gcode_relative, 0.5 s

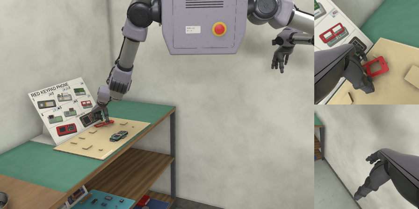R 456 -444 344, 0 0 -100, 100 0 0, 96, tips 15 -12 123, 26 105 124, 5 106 125, -16 106 122, -40 102 103. L 501 521 27, -2 -13 -99, -70 -71 11, 31, tips 15 -15 109, 24 -77 110, 5 -44 74, -11 -40 66, -27 -38 59. Base. Camera -1131 97 648, 95 6 -30, 6 -100 -2

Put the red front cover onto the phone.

T2 G91 G1 X-0.4 Y-1.1 Z-9.2 A0.0 B0.0 C0.0 S30.9
